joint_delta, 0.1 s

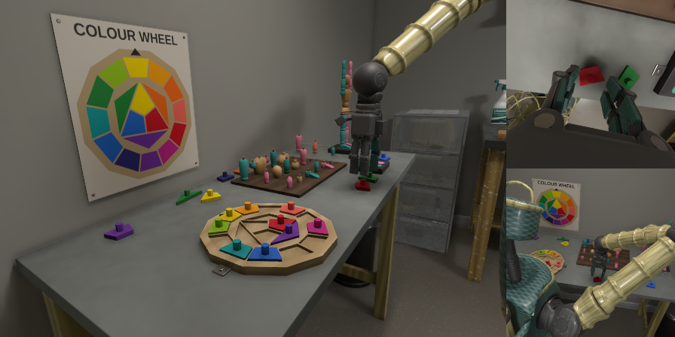R joints 137 34 40 130 -68 -54 58, 553 -126 66, 0 0 -100, 22 -98 0, 50. Torso joints 511. Base. Camera 62 570 297, 80 -53 -27, -56 -83 -4

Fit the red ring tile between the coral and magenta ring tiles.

R497498495502490508504500
